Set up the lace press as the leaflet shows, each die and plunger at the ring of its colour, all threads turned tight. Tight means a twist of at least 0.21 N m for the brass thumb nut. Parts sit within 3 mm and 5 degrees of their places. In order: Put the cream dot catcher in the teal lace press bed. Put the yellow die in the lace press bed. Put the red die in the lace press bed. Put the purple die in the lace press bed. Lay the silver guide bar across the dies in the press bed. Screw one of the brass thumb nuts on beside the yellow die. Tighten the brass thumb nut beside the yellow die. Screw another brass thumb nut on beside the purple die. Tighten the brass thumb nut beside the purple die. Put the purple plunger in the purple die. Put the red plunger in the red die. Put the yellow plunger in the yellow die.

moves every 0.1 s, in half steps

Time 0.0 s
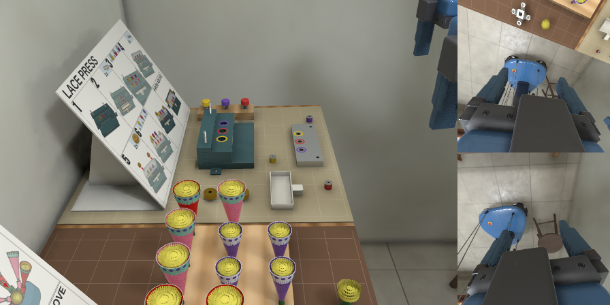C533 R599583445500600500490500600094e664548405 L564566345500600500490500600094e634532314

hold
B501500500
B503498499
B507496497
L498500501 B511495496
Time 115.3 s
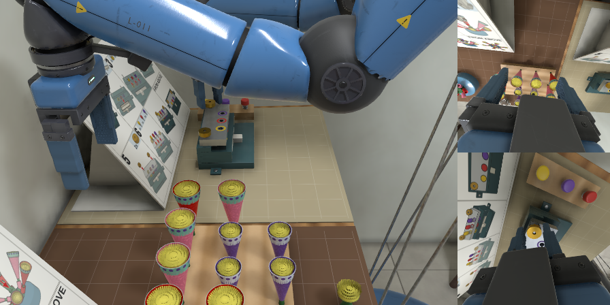C533 R486618484500600500581500558035e562551459 L454578365500600500513500599094e530542351

R500500500500392500500
R500500500500392500500
R500498500500394500500
R500498500500394500500
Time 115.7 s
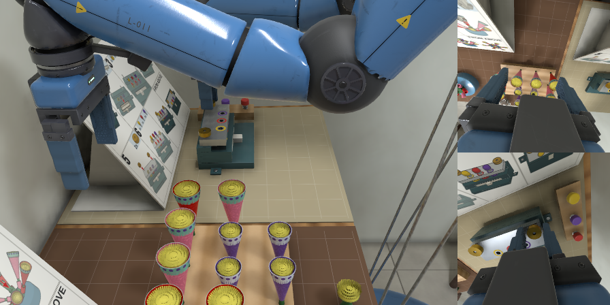C533 R486618484500600500523500597035e562551459 L454578365500600500513500599094e530542351

R500500500500394500500
R500500500500394500500
R500498500500392500500
R501498499500392500500
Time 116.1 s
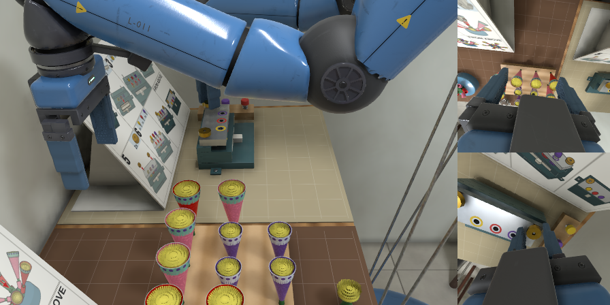C533 R486618484500600500436500577035e561551459 L454578365500600500513500599094e530542351

R501500499500394500500
R501500501500394500500
R501500501500392500500
R500500500500394500500
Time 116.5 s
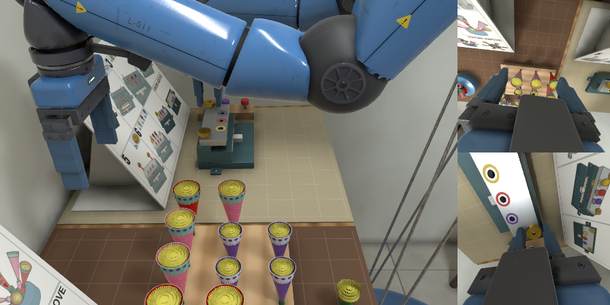C533 R486618484500600500400500505035e561551459 L454578365500600500513500599094e530542351

R500500500500394500500
R500498500499394501500
R500498500499394501500
R501500499500392500500
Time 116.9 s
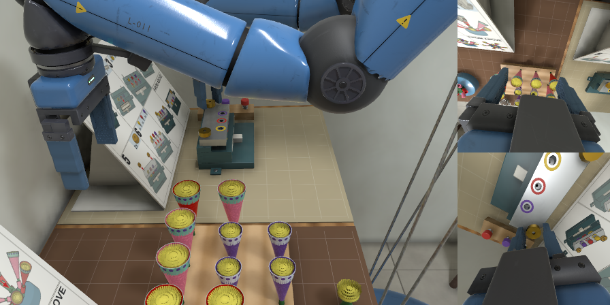C533 R486618484500600499428500430035e562551459 L454578365500600500513500599094e530542351

R500500500500418500500
R500498500500462500500
hold
hold
R500500500500500500465
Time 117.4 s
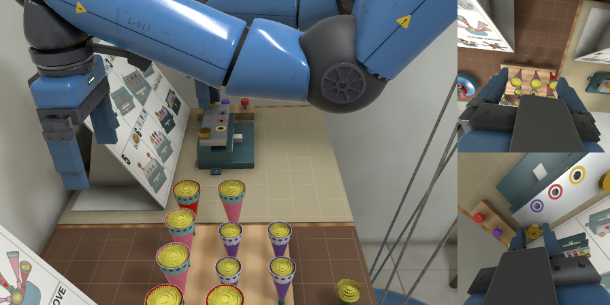C533 R486618484500600500450500413035e561551459 L454578365500600500513500599094e530542351

hold
hold
hold
hold
hold
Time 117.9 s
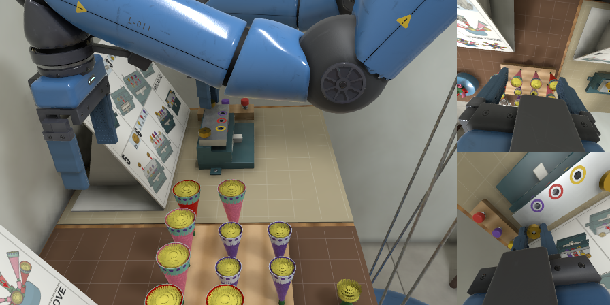C533 R486618484500600500450500413026e561551459 L454578365500600500513500599094e530542351

R501500499500524500500
R501500499500568500500
R501500499500598500500
R501500499500606500500
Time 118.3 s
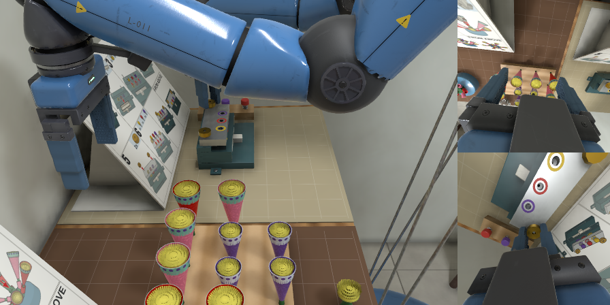C533 R486618484500600500417500444026e561551459 L454578365500600500513500599094e530542351

R501500499500606500500
R500500497500608500500
R499500499500608500500
R499500499500606500500
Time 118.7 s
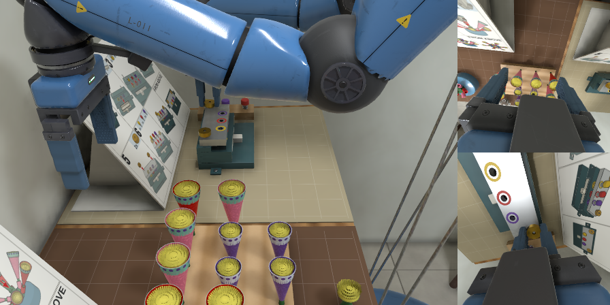C533 R486618484500600500403500522026e562552459 L454578365500600500513500599094e530542351

R499500499500606500500
R499500499500608500500
R499498499500606500500
R499498499500606500500
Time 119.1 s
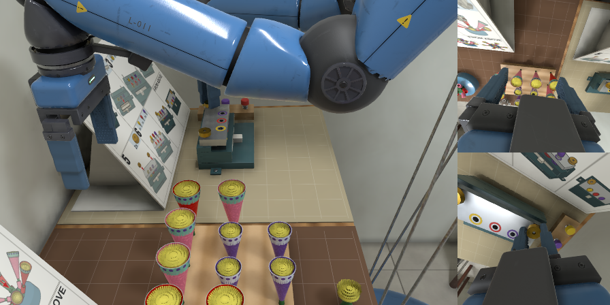C533 R486618484500600500450500586026e562552459 L454578365500600500513500599094e530542351

R499498499499608499500
R499498499499606499500
R499498499500606500500
R499498499500606500500
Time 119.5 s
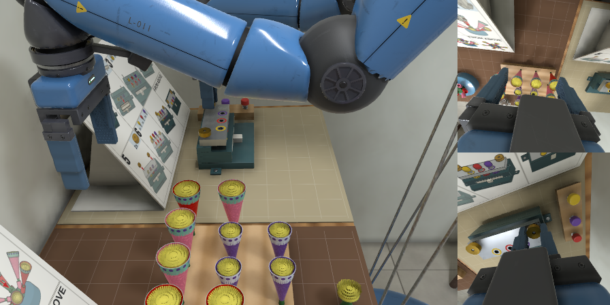C533 R486618484500600500529500596026e562552459 L454578365500600500513500599094e530542351

R497498500500608500500
R497498500500608500500
R499498501500606500500
R499498501500606500500
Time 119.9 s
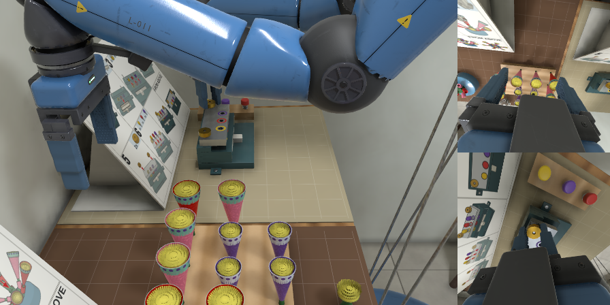C533 R486618484500600500590500544026e562552459 L454578365500600500513500599094e530542351

R499498501500608500500
R500498500500608500500
R500498500500606500500
R500498500500606500500
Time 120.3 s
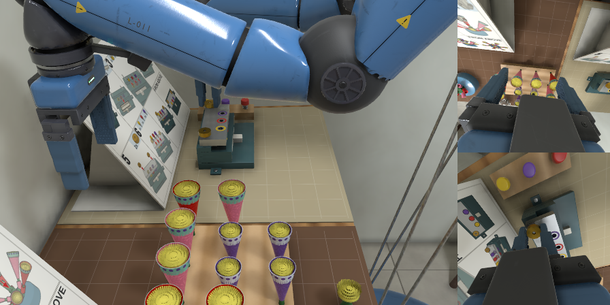C533 R486619484500600500593500464026e562552459 L454578365500600500513500599094e530542351

R500498500500608500500
R500498500500608500500
R500498500500606500500
R500498500499606499500
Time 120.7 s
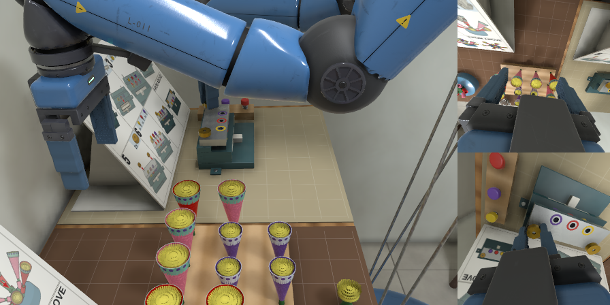C533 R486619484500600500537500407026e562552459 L454578365500600500513500599094e530542351

R500498500499582499500
R500498500500538500500
R500498500500510500500
hold
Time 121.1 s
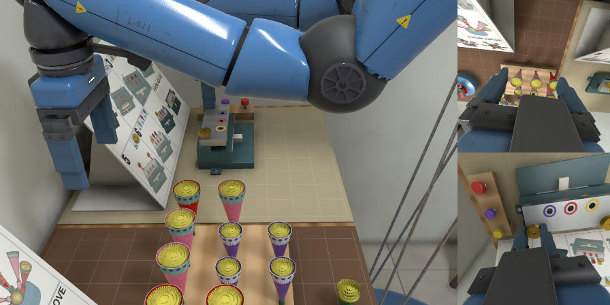C533 R486619484500600500500500400026e562551459 L454578365500600500513500599094e530542351

hold
R500498500500500500510
R500498500500500500509
hold
hold
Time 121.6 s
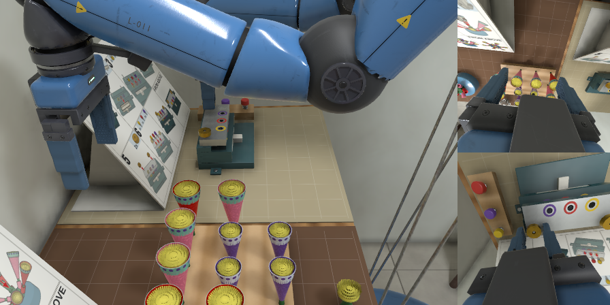C533 R486618484500600500500500400035e561551459 L454578365500600500513500599094e530542351

R501500499500476500500
R501500499500434500500
R501500499500406500500
R501500501500400500500
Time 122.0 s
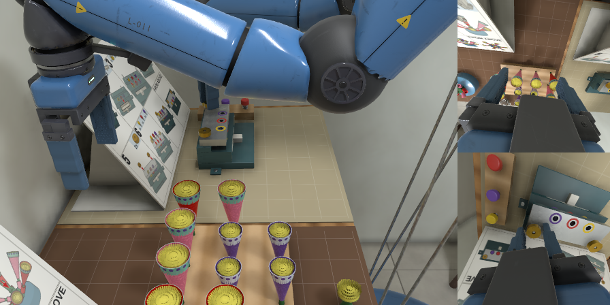C533 R486618484500600500550500413035e562552459 L454578365500600500513500599094e530542351

R501500501500398500500
R500498500500398500500
R500498500500398500500
R500500500500398500500
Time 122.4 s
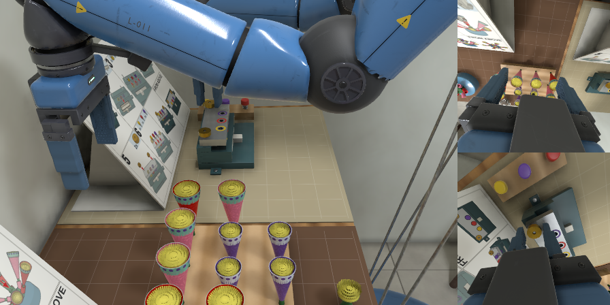C533 R486618484500600500594500465035e562552459 L454578365500600500513500599094e530542351

R500500500500398500500
R501500499500398500500
R501500499500398500500
R500500500500398500500
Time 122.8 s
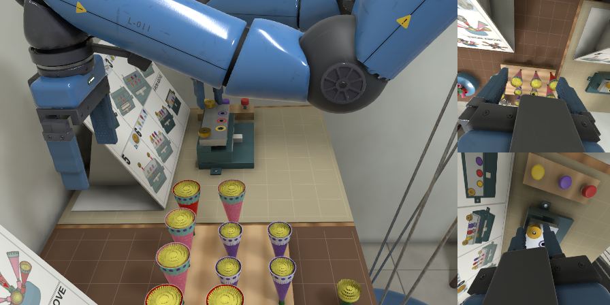C533 R486619484500600500587500550035e562552459 L454578365500600500513500599094e530542351

R500498500500398500500
R500498500500398500500
R500500500500400500500
R500500500500398500500
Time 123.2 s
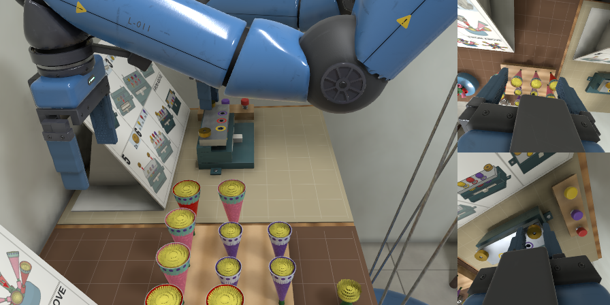C533 R486619484500600500526500597035e562552459 L454578365500600500513500599094e530542351

R500500500500422500500
R500500500500464500500
hold
hold
R503498500500500500465
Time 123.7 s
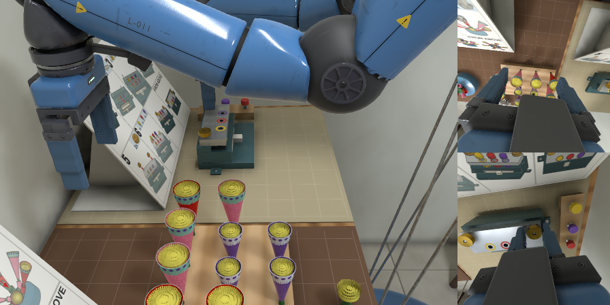C533 R486619484500600500500500600035e562551459 L454578365500600500513500599094e530542351

hold
R500500500
hold
hold
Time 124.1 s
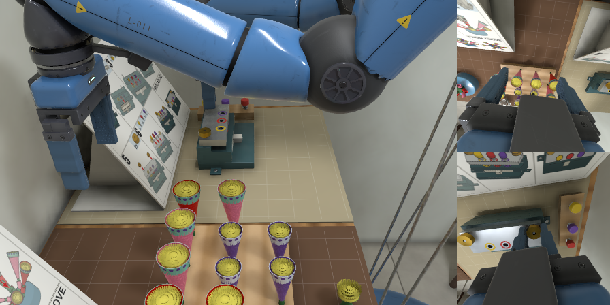C533 R486619484500600500500500600026e562552459 L454578365500600500513500599094e530542351

hold
R500500500500522500500
R500500500500562500500
R500500500500588500500
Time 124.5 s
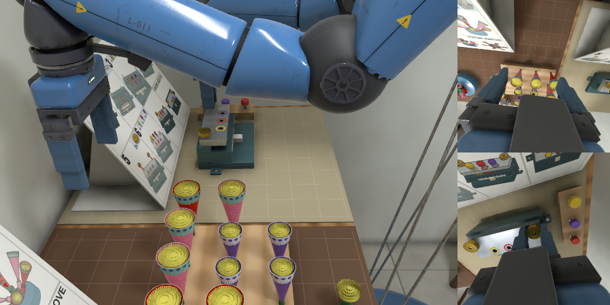C533 R486619484500600500522500598026e562552459 L454578365500600500513500599094e530542351

R500500500500594500500
R500500500500596500500
R500498500500596500500
R500498500500596500500
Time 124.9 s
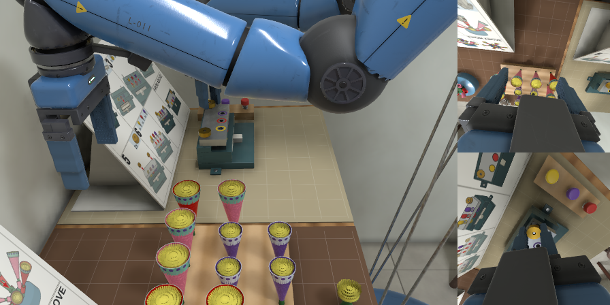C533 R486619484500600500582500558026e562552459 L454578365500600500513500599094e530542351

R500498500500596500500
R500498500500594500500
R499498499500594500500
R499498499500596500500
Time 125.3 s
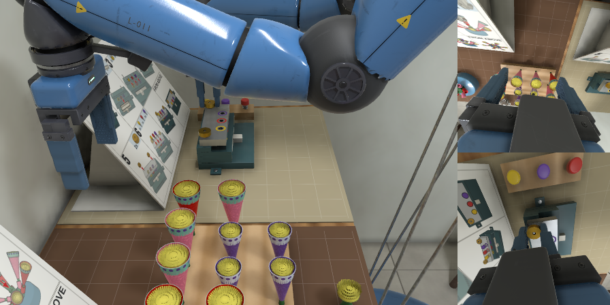C533 R486619484500600500599500488026e562552459 L454578365500600500513500599094e530542351

R499498499500596500500
R500498500500596500500
R500498500500596500500
R499498499500596500500
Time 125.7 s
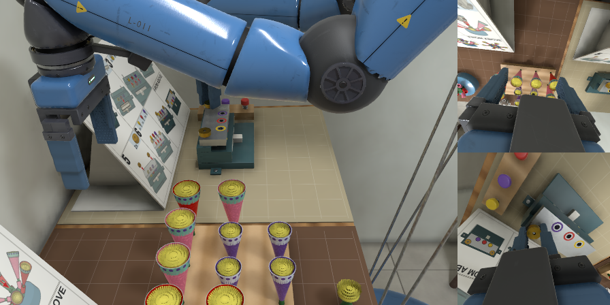C533 R486619484500600500566500425026e562552459 L454578365500600500513500599094e530542351

R499498499500596500500
R500498500500576500500
R500498500500538500500
R500498500500512500500
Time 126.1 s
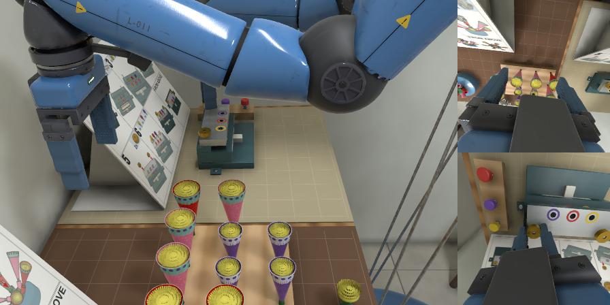C533 R486619484500600500521500402027e561551459 L454578365500600500513500599094e530542351

hold
hold
R501498499500502500510
hold
hold
